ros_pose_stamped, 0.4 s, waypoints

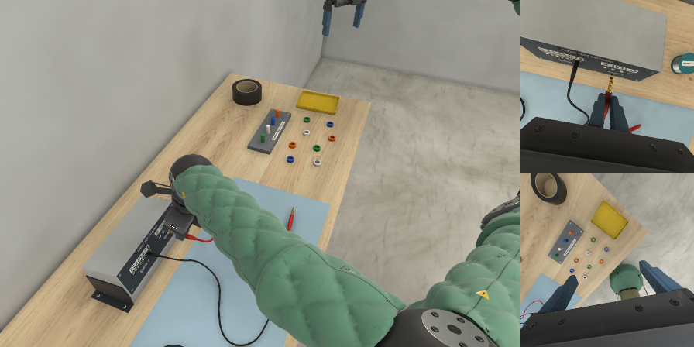R 794 127 339, 0 0 -100, 0 -100 0, 110. L 518 792 102, 21 16 -97, 61 -79 0, 10. Camera -4 910 795, 60 -38 -70, -52 -85 1
right_pose: {position: {x: 0.7938, y: 0.1273, z: 0.3391}, orientation: {x: 1.000, y: 0.000, z: -0.001, w: 0.001}}
right_gripper: {position: 0.1100}
left_pose: {position: {x: 0.5182, y: 0.7921, z: 0.1017}, orientation: {x: -0.939, y: -0.318, z: -0.124, w: 0.041}}
left_gripper: {position: 0.0101}

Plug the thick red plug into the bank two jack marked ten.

right_pose: {position: {x: 0.7939, y: 0.1272, z: 0.3389}, orientation: {x: 1.000, y: 0.000, z: -0.001, w: 0.001}}
left_pose: {position: {x: 0.5222, y: 0.7936, z: 0.1015}, orientation: {x: -0.946, y: -0.315, z: -0.073, w: 0.024}}
left_gripper: {position: 0.0000}
